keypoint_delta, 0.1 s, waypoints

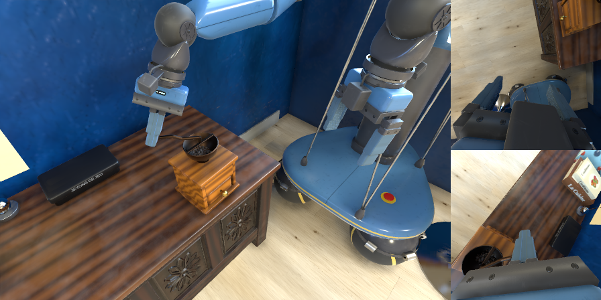R -172 345 407, -35 88 -31, -93 -36 3, 0. L 216 330 364, -15 99 -4, -30 -1 95, 94. Camera 570, -3 69 73, 100 5 0

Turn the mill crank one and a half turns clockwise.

R496497569499501503499502504 L500500500
